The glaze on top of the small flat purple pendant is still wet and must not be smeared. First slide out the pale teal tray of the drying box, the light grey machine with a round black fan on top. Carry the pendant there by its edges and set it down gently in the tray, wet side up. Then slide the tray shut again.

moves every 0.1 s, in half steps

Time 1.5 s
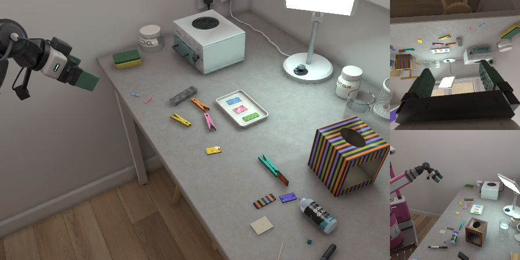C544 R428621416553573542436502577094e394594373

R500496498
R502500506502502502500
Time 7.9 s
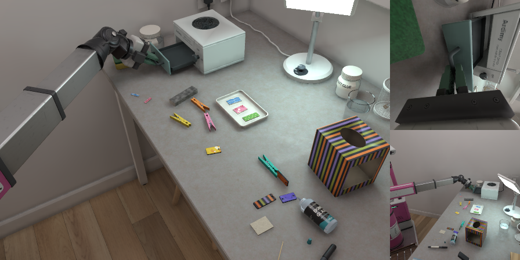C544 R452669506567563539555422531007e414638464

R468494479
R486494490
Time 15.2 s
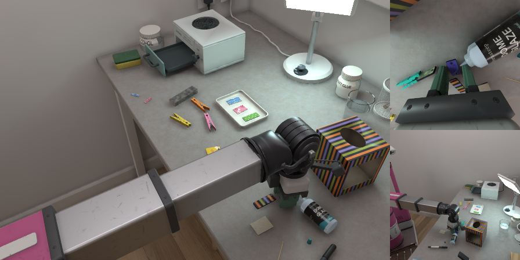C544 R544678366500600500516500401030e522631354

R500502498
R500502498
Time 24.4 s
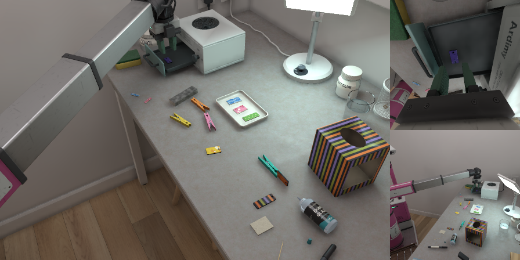C544 R465660511500600500586500550031e455614489

R502472498
hold
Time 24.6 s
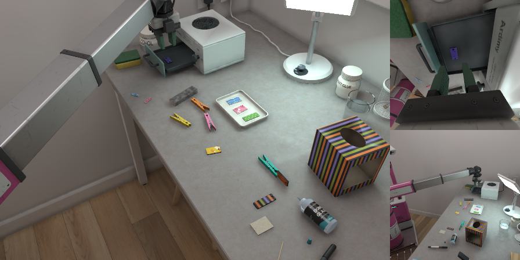C544 R465657511500600500586500550031e455611489

hold
hold
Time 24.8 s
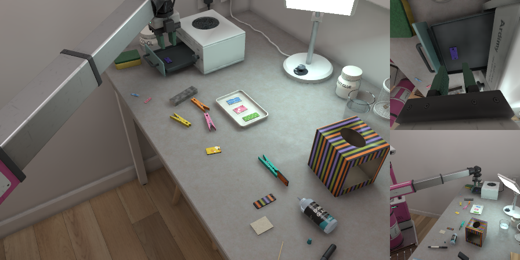C544 R465657511500600500586500550031e455611489

R492496494504500494497
R482496490508500488493
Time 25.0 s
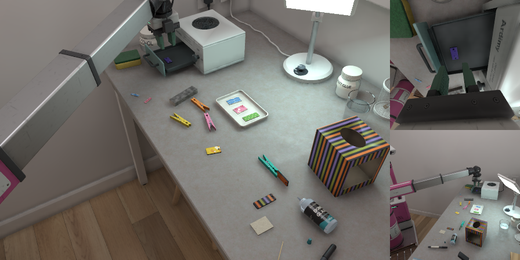C544 R465657511501600501586498550031e454611488

R468494483512500478500
R458494481517500470489
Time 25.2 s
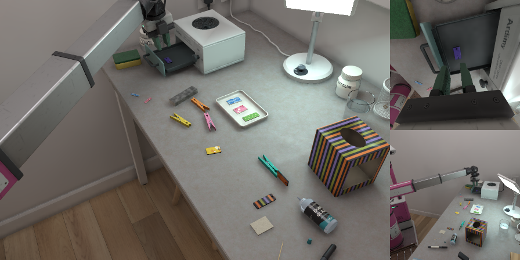C544 R460657509511599506586487550018e448611484

R452494477519500466500
R454494477521500466496
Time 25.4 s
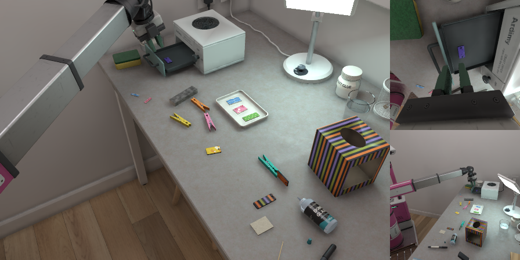C544 R455657507523596513583473548014e438612479

R454494479521500466500
R454494479519500468495
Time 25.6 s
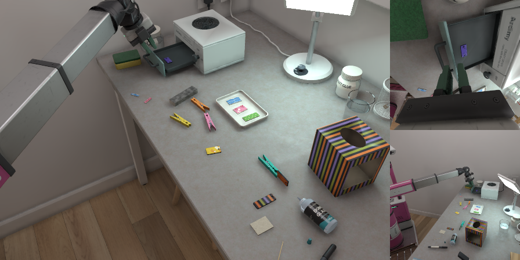C544 R450656505535592520579460546009e428614473

R454498477519500468500
R456504477519500466500
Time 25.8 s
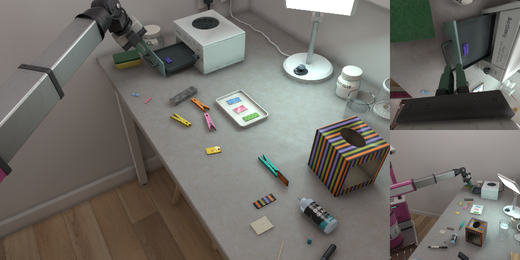C544 R447656503542587525575451543009e419616467

R464516481519498468500
R476528490519498470491
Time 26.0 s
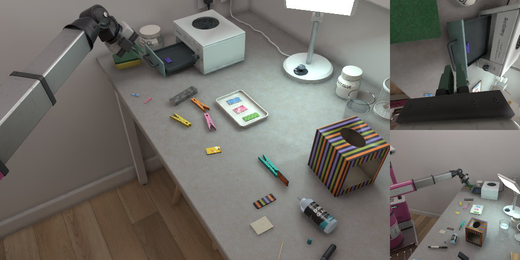C544 R442659501554578532567437539000e411621462

R492536496517500470500
R504538502516500472500
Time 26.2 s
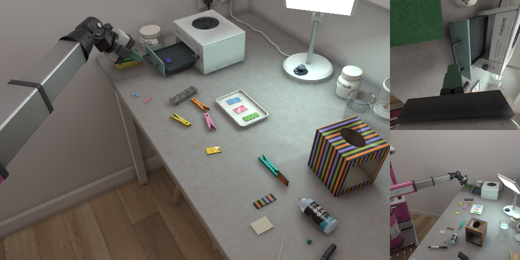C544 R442662501561571535562430536000e406629459

R516530508510500482500
R524516510506500492500
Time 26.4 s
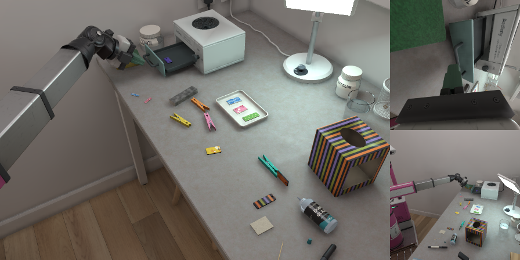C544 R444667502566564539556423532000e405635459

R532504515
R536498519
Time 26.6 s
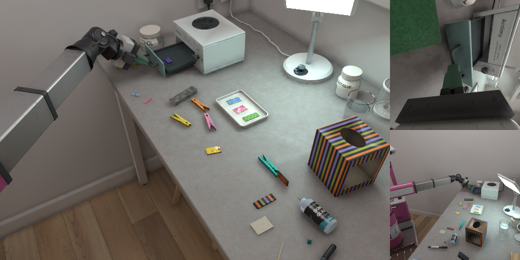C544 R447667504566564539555423532000e408636460

R548496525
R559496531
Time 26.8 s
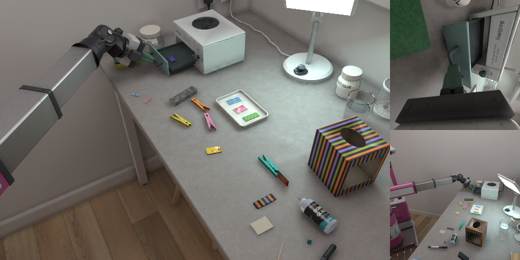C544 R452667507566564539555423532000e412636463

R567496535
R567496537
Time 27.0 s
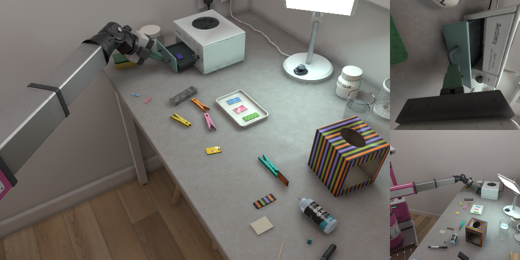C544 R459667511566564539555423532000e418636467

R563496533500500498500
R555496529
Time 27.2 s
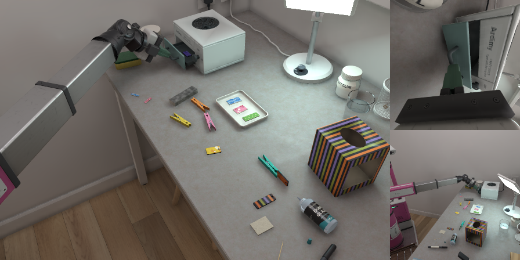C544 R464667514567564539555423532000e424636471

R540496521
R526496512
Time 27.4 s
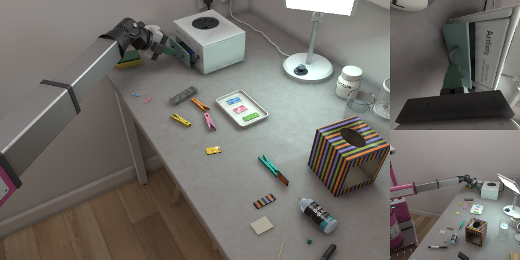C544 R469667517567563539555423532000e428636474

R516496506
R512496504
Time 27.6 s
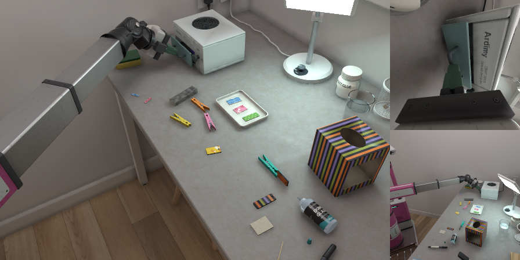C544 R471667518567563539555423532000e430636475

R510498502
R508498502
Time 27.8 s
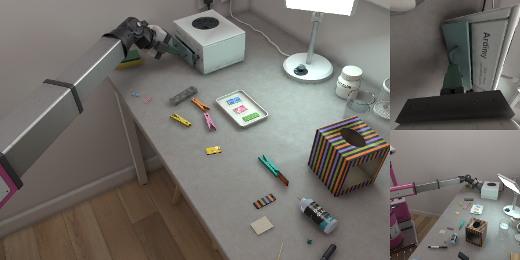C544 R472667518567563539555423532000e431636475

hold
R504496500
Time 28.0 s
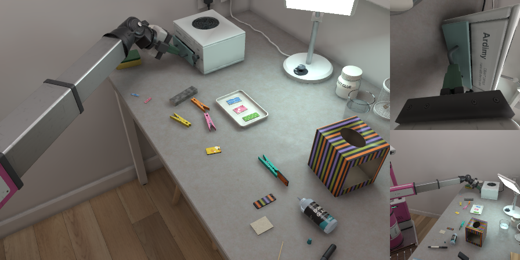C544 R472667518567563539555423532000e431636476

R504496500
R504496500
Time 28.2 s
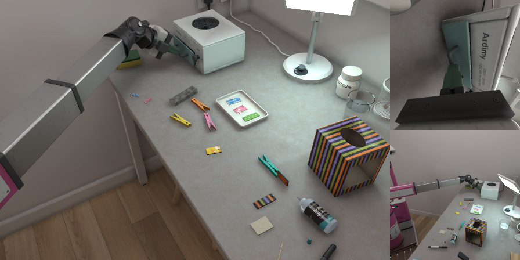C544 R472667519567563539555423532000e432636476

R502496500
R502496500
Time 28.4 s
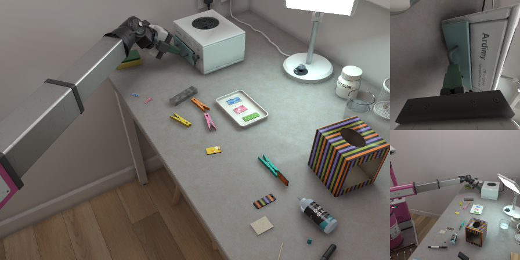C544 R473667519567563539555423532000e432636476

R504496500
hold
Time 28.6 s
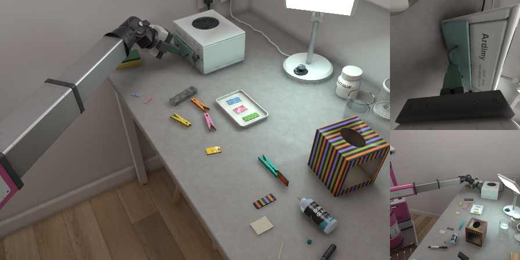C544 R473667519567563539555423532000e432636476

hold
R494490496
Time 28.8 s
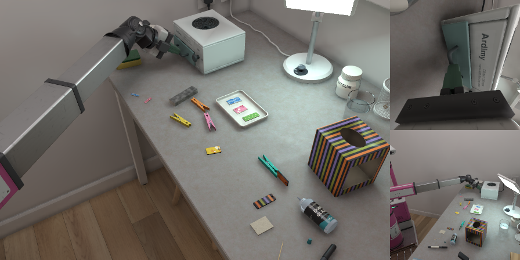C544 R473667519567563539555423532000e432636476

R484478490500500500526
R468458479
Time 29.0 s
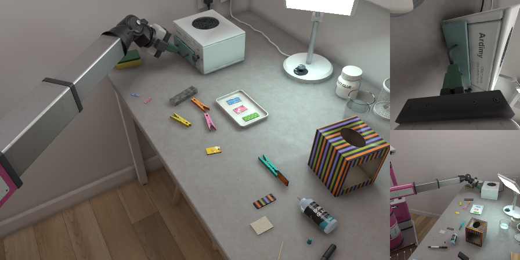C544 R471664518567563539555423532000e431635476

R456440473500500500540
R453430471500500500540
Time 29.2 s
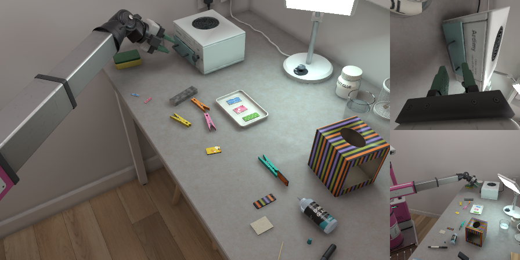C544 R465658515567563539555423532040e426630473

R458430473500500500540
R470444479500500500540
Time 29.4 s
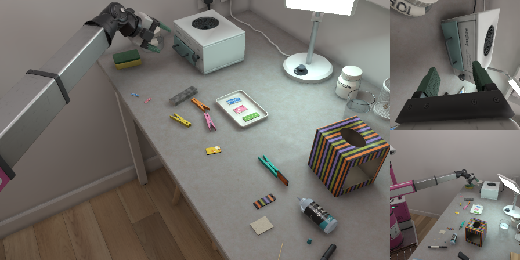C544 R461651512567563539555423532080e422623470

R482464488500500500525
R492482494
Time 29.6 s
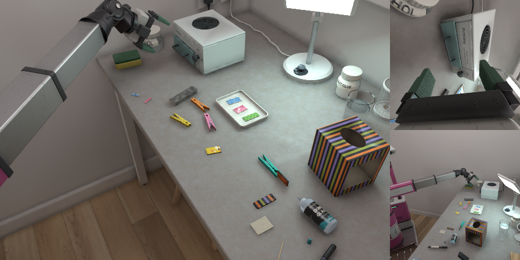C544 R460648511567563539555423532094e420620469

hold
R500496498
hold
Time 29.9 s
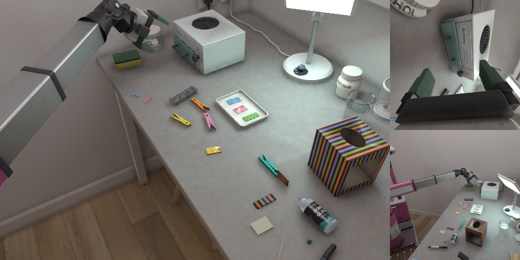C544 R460648511567563539555423532094e420619469

hold
hold
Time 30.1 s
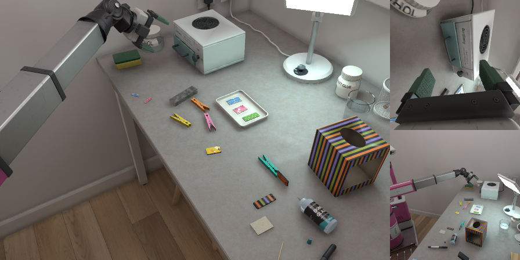C544 R459648511567563539555423532094e420619469

hold
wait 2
R502498496
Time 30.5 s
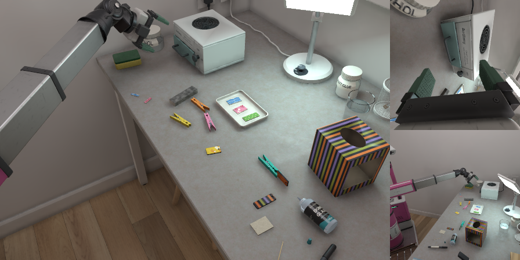C544 R459648511567563539555423532094e420619469

hold
R502496498
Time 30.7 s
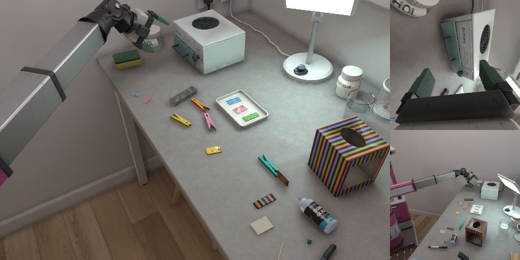C544 R460648511567563539555423532094e420620468

hold
hold
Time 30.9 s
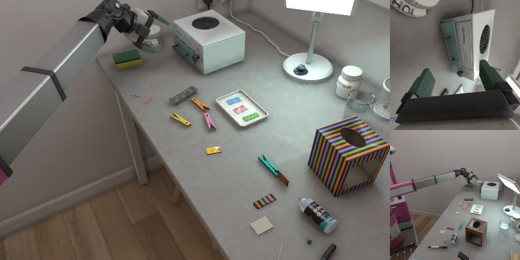C544 R460648511567563539555423532094e420619469

hold
hold
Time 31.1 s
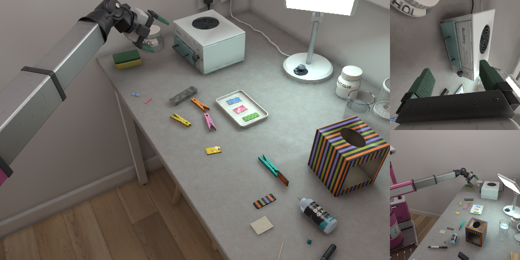C544 R460648511567563539555423532094e420619469

hold
hold
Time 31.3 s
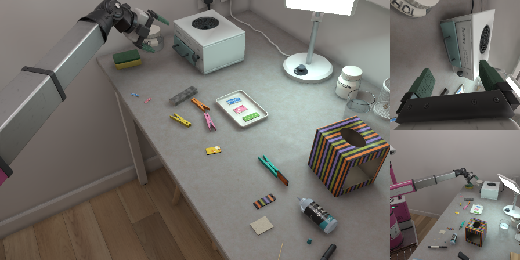C544 R460648511567563539555423532094e420619469

done
